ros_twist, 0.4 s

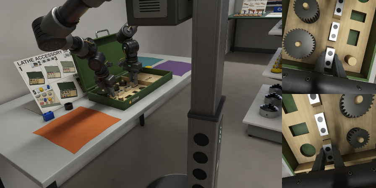R 355 -224 49, 0 -1 -100, 99 -17 0, 19. L 387 -28 51, -5 -31 -95, -99 17 0, 19. Base. Camera -265 860 530, 43 -80 -41, -89 -44 -7

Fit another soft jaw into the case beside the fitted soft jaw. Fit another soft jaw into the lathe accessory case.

right_twist: {linear: {x: 0.000, y: 0.000, z: 0.000}, angular: {x: 0.00, y: 0.00, z: 0.00}}
right_gripper: {position: 0.013}
left_twist: {linear: {x: 0.000, y: -0.001, z: -0.006}, angular: {x: 0.00, y: 0.00, z: -0.02}}
left_gripper: {position: 0.013}
cmd_vel: {linear: {x: 0.000, y: 0.000}, angular: {z: 0.000}}
